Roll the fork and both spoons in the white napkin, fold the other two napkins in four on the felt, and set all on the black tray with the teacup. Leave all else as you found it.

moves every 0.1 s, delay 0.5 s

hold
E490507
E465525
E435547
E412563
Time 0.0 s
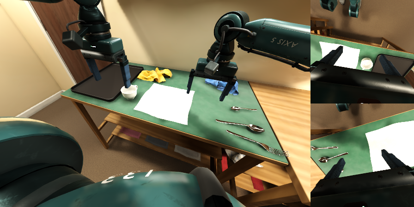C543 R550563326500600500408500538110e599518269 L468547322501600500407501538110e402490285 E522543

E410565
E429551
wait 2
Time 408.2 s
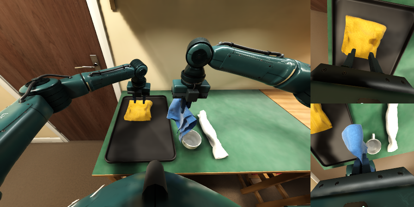C542 R531575318500600500600500499004e601533294 L475599358494599513600507498040e421545302 E500542

L453487485497500499500
L453487485496499499505
L456488486496499498500
L458489487497500499505
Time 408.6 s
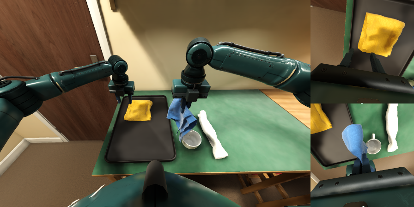C542 R531574318500600500600500499004e601532294 L458593353495599509600505498050e403541294 E500542

L462490488498500499500e480493478
L466491489498500499505
L471493491498500499500
L476495493498500500505
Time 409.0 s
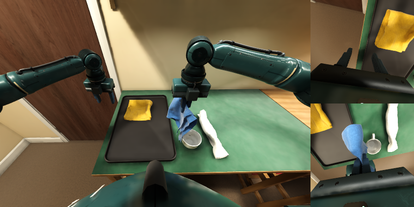C542 R531574318500600500600500499004e601532294 L437587346498600505600502498060e390540284 E500542

L484495495499500500500
L490497497499499500500
L495499499
L499500500500500500500
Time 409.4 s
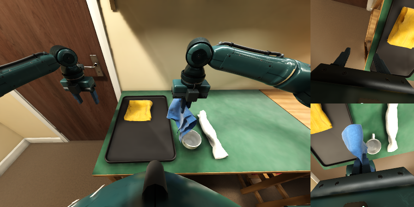C542 R531575318500600500600500499004e601533294 L420584341499600502600501498070e383539275 E500542

hold
hold
R495500500 L500500500
R488501500
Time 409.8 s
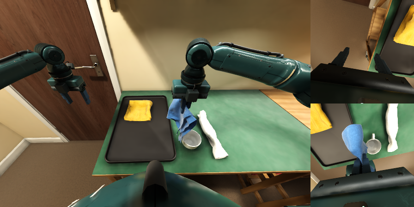C542 R531575318500600500600500499004e601533294 L414582339500600500600500499075e381538273 E500542

R479501500
R471502499
R464502499
R459503500
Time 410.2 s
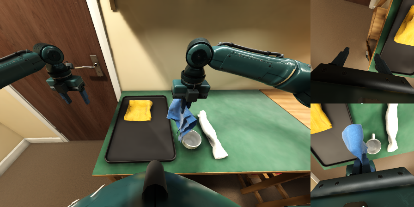C542 R531575318500600500600500499004e600533294 L414582339500600500600500498075e381538273 E500542

R455503500
R453504499e459497511
R453504499e458495508
R456503500
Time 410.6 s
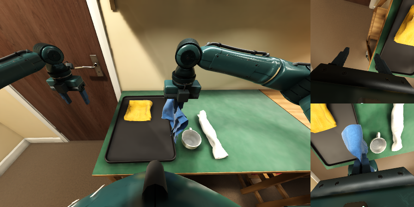C542 R520576318500600500600500499004e590533300 L414582339500600500600500499075e381538273 E500542

R460503500
R464504500
R468505500
R470505500501501501500
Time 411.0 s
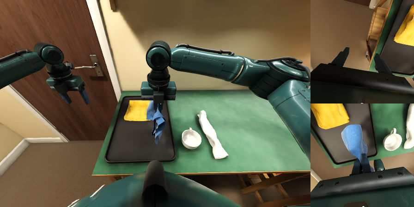C542 R500577318500600499600500499004e571531305 L414582339500600500600500499075e381538273 E500542

R471505500
R471505500500500501500
R471505500
R472506501
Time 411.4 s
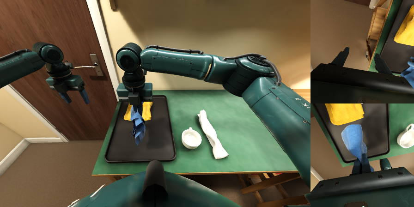C542 R483578318500600499600500499004e555532306 L414582339500600500600500499075e381538273 E500542

R474507501500500501500
R476508500e477502493
R479508500501500502500e481501494
R483508500e485503495
